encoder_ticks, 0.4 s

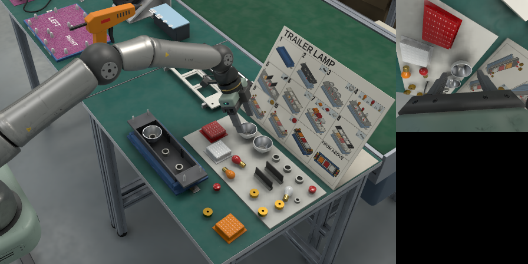R joints -5 66 -12 49 -12 54 -113, 791 -81 66, 20 -35 -91, 87 49 0, 72. Torso joints 515. Base. Camera 33 -871 1089, 42 57 -70, 81 -59 1
1995,2803,1910,2604,1911,2661,767,72,515,0,0,2048

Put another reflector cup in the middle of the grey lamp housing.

2007,2835,1914,2577,1911,2653,765,72,515,0,0,2048
